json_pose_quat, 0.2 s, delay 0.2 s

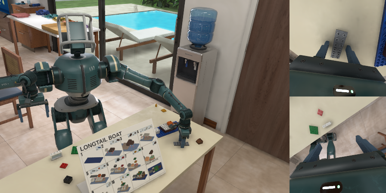R 332 -300 268, 0 1 -100, 0 -100 -1, 110. L 537 491 12, -1 0 -100, -92 40 1, 54. Base. Camera 1513 -333 967, -78 43 -46, 46 89 6
{"right": {"position": [0.332, -0.300, 0.268], "rotation": [0.003, -1.000, -0.001, -0.002], "gripper": 0.110}, "left": {"position": [0.537, 0.491, 0.012], "rotation": [0.002, 0.550, -0.835, -0.002], "gripper": 0.054}, "base": [0.000, 0.000, 0.000]}

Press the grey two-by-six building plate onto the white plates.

{"left": {"rotation": [0.001, 0.550, -0.835, -0.001], "gripper": 0.012}}
